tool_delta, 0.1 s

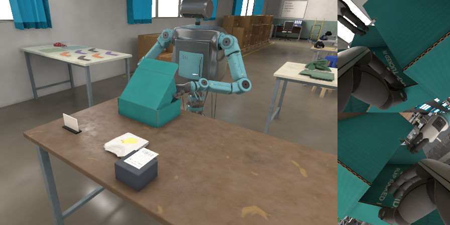R -158 445 1393, -60 12 -79, 80 0 -61, 31, tips 15 23 124, 21 69 125, 4 69 125. L 31 452 1230, -50 6 -87, 87 0 -50, 0, tips 16 -31 125, 20 -45 123, 4 -45 125. Base. Camera 1395, 1 42 91, 100 -3 0

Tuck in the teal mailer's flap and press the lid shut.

R492498475496509500494t500505500i500496500m500494500 L501500500500500500500t502489497i500506497m500501500 B500500500
